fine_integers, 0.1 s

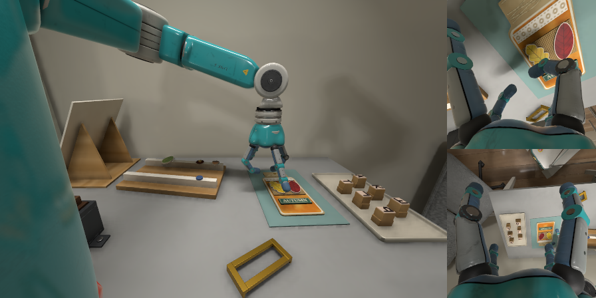R 418 -32 1057, 0 0 -100, 0 100 0, 126, tips 0 -73 123, 72 0 123, 0 72 123, -72 0 123. L 462 288 852, -1 -4 -100, 90 -44 1, 28, tips 0 22 110, 93 0 112, 0 -20 110, -90 0 114. Head 49 19. Camera 138 71 1045, 62 72 -33, 76 -65 0
41781,-3223,105724,-6,-31404,-12,12610,0,-7256,12322,7236,0,12328,0,7237,12328,-7237,0,12328,46220,28759,85177,26401,16476,-449,2848,0,2210,11000,9268,0,11156,0,-1978,10968,-8996,0,11389,8612,3317

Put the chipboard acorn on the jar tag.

41786,-3212,105718,20,-31407,-8,12610,0,-7253,12323,7235,0,12329,0,7235,12329,-7235,0,12329,45459,32388,87630,27177,15199,-484,3165,0,2249,11124,9672,0,10855,0,-2267,11098,-9696,0,10789,8609,3318
